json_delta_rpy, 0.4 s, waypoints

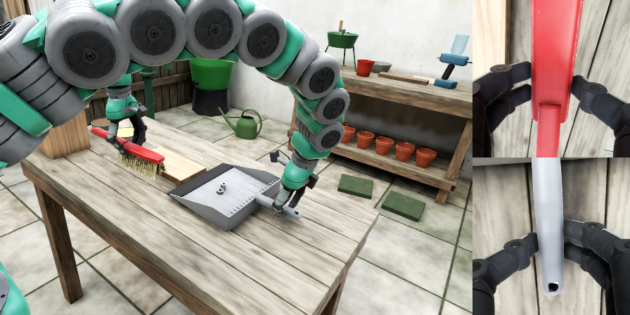R 679 -389 45, -1 22 -97, 100 4 0, 15, tips 0 -17 145, 12 16 146, -12 16 146. L 528 36 117, 7 -2 -100, -99 -15 -6, 29, tips 0 24 145, 12 -23 146, -12 -23 146. Camera 87 -706 519, 69 56 -46, 65 -76 6

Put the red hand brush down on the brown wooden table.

{"right": {"position": {"x": 0.1, "y": -6.6, "z": 4.2}, "rotation": {"roll": -3.8, "pitch": -0.2, "yaw": 0.0}, "grip": 0.01, "thumb": {"thumb_x": 0.0, "thumb_y": 29.3, "thumb_z": -16.4}, "index": {"index_x": 0.0, "index_y": -23.2, "index_z": -11.1}, "middle": {"middle_x": 0.0, "middle_y": -23.1, "middle_z": -11.2}}, "left": {"position": {"x": -3.2, "y": 8.4, "z": -37.2}, "rotation": {"roll": -0.1, "pitch": 0.2, "yaw": -5.8}, "grip": 0.12, "thumb": {"thumb_x": 0.0, "thumb_y": -30.0, "thumb_z": -13.1}, "index": {"index_x": 0.0, "index_y": 24.9, "index_z": -10.0}, "middle": {"middle_x": 0.0, "middle_y": 24.0, "middle_z": -8.9}}}
